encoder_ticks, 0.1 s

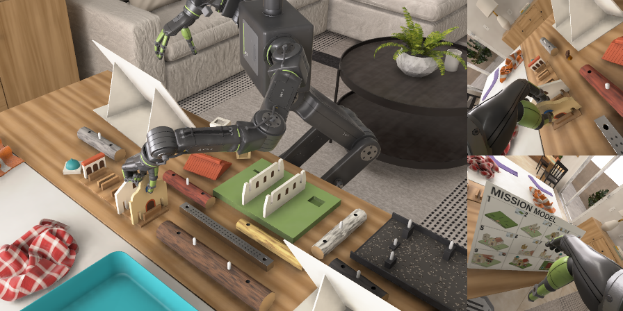R joints 115 27 -77 132 85 -103 103, 364 -47 1011, 1 -1 -100, 100 0 1, 96, tips 15 -12 123, 21 106 124, 4 106 125, -13 107 122, -28 104 102. L joints 70 59 -49 57 102 -87 -66, 558 449 865, 1 1 -100, -50 87 0, 8, tips 15 -33 125, 24 -55 126, 6 -58 125, -10 -41 66, -21 -39 59. Torso joints 301. Base. Camera 660 1648 1789, -23 -79 -57, -96 28 0
3360,2354,1167,3545,3017,874,3215,96,15,-12,123,21,106,124,4,106,125,-13,107,122,-28,104,102,2844,2717,1491,2691,3205,1059,1298,8,15,-33,125,24,-55,126,6,-58,125,-10,-41,66,-21,-39,59,301,0,0,2048

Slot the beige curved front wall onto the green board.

3360,2354,1167,3545,3017,874,3215,96,15,-12,123,21,106,124,4,106,125,-13,107,122,-28,104,102,2839,2719,1492,2697,3206,1062,1299,2,15,-34,125,24,-51,125,6,-53,125,-10,-41,66,-21,-40,59,301,0,0,2048
